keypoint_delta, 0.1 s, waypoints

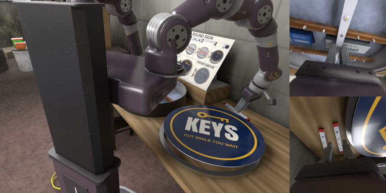R 473 453 765, -16 95 27, -86 0 -51, 32. L 35 478 1000, 28 95 17, -51 0 86, 17. Base. Camera 530, 1 46 89, 100 -2 0

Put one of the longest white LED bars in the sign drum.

R502501502499500500499500499 L499510501506500483489500513 B500500500
